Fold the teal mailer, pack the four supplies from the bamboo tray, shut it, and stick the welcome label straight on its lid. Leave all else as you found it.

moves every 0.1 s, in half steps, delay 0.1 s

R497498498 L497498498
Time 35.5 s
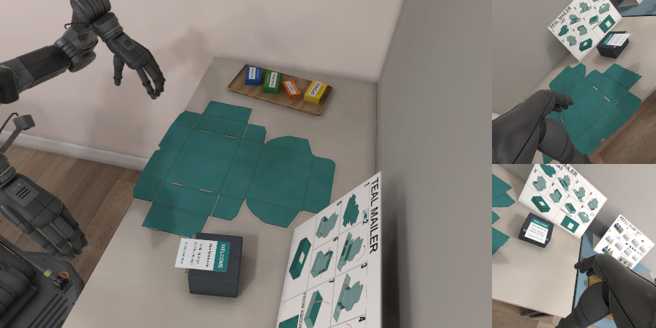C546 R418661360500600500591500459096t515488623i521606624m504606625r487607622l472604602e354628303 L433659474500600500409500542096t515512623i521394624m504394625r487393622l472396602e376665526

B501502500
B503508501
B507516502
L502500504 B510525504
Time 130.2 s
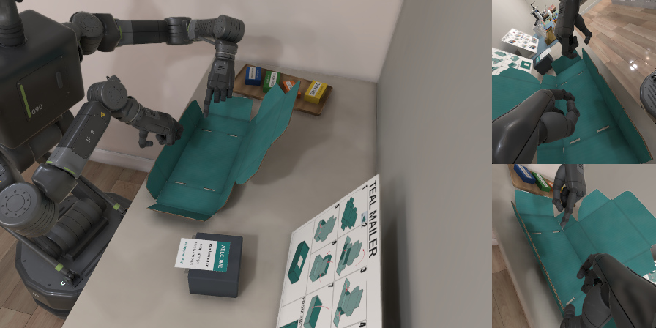C546 R450691453502600499592499539030t516516607i516578608m506544574r490540566l478539560e392670377 L482690509493600503513498599000t532422595i529391622m505460564r490462559l478463554e445671584

R492494451495458509500 L479478604520498510500
R493494449497458510500 L482482592518498509500
R495494450497458510500 L486484573515498507500
R494494455498462508500 L491488546510498503500
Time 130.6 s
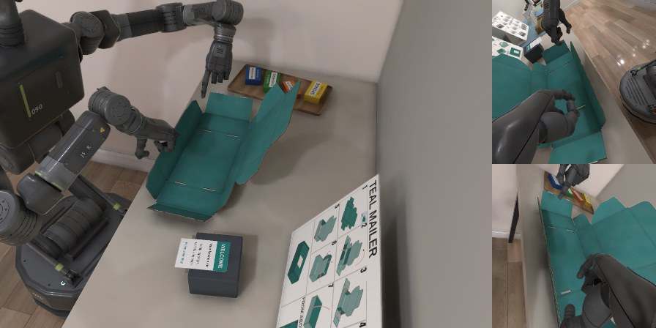C546 R448690443497600496578505563030t516516607i516578608m506544574r490540566l478539560e386668371 L479687527487598514511487599000t532422595i529390622m505460564r490462559l478463554e439665592

R493494461497466505500 L495492525
R495494469498474503500 L495498509503500502500
R496496479498482503500 L496498502
R497498489
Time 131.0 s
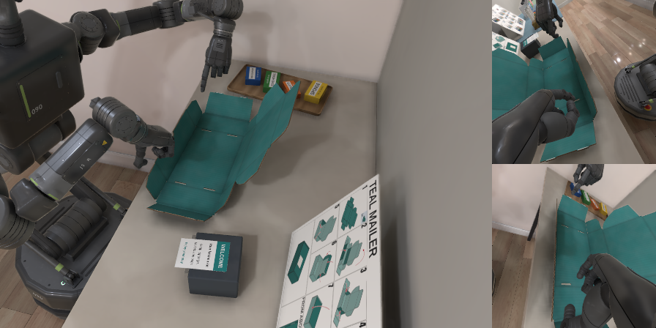C546 R448690437494600494564508576030t516516607i516578608m506544574r490540566l478539560e385668370 L478686531486598517511485598000t532422595i529390622m505460564r490462559l478463554e438664593

hold
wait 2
Rt508505503i500505502m500500503
Rt534521503i501526507m499505525r500498510l500500502
Rt550541493i505547502m497543550r497519544l498504524
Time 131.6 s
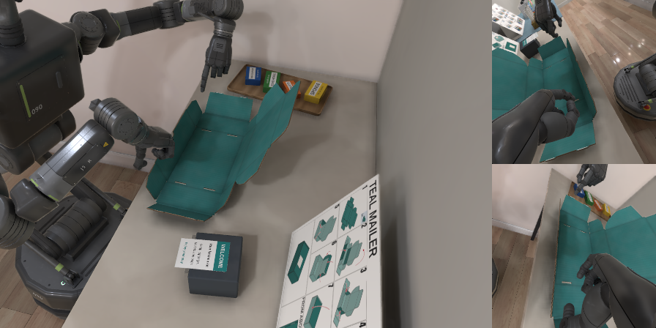C546 R448690436494600494564509577028t526521610i516585611m506543581r490539568l478539560e385668370 L478686531486598517511485598000t532422595i529390622m505460564r490462559l478463554e438664593

Rt545559478i507552492m498596533r493568552l489533544
Rt518564467i508537486m499603502r493601523l485571531
Rt493552469i507519488m501570478r493583494l485578504
Rt487529480i504507494m501516490r499540481l487550486
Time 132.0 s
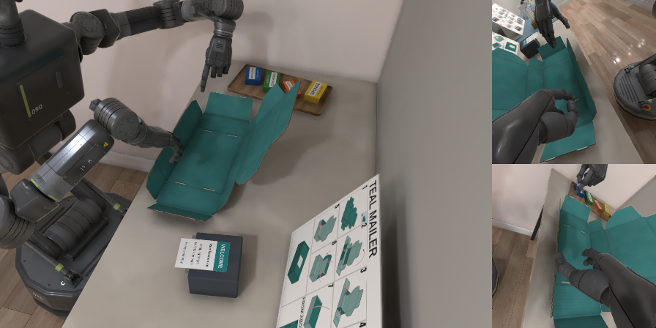C546 R448690436494600494564509577037t571591580i524639602m504647608r482630611l464601601e385668370 L478686531486598517511485598000t532422595i529390622m505460564r490462559l478463554e438664593

Rt489509496i503499500r500510491
Rt492496509i502491508m500457521r502487508l498501498
Rt489487517i503483514m501410502r504434515l504467515
Rt481481517i502473518m501402464r507401482l513427501
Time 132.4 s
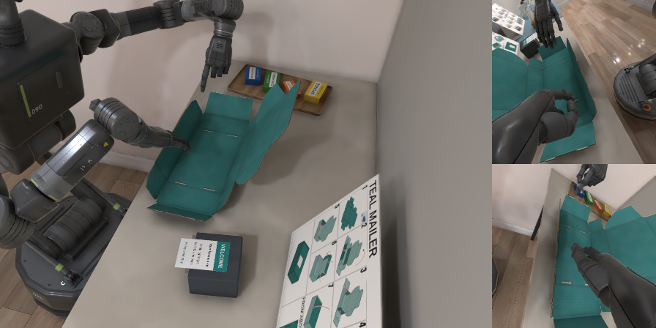C546 R448690436494600494564509577007t555597583i528633607m505605626r484618616l461613595e385668370 L478686531486598517511485598000t532422595i529390622m505460564r490462559l478463554e438664593

Rt479483512m501435439r507417449l516423469
Rt483489507r504463441l509450453
Rt491497499i500495503l505487463
Rt497497501i500498501m500500494l504501486
